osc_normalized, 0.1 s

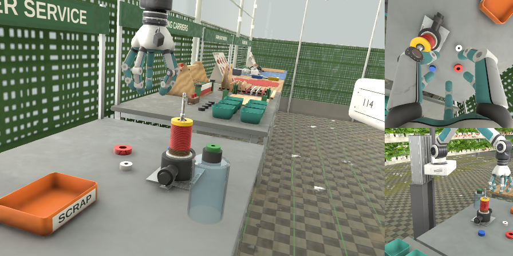R 555 -337 234, 0 0 -100, 68 -74 0, 69, tips 0 -43 146, 41 -13 147, 25 35 146, -25 34 147, -41 -13 146. Base. Camera 545 454 353, -13 -96 -27, -99 11 9

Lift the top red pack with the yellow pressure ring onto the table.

[-0.126, 0.026, 0.055, -0.001, 0.007, 0.038, 0.12, 0.000, 0.000, 0.000, 0.000, 0.000, 0.000, 0.000, 0.000, 0.000, 0.000, 0.000, 0.000, 0.000, 0.000, 0.000, 0.000, 0.000, 0.000]
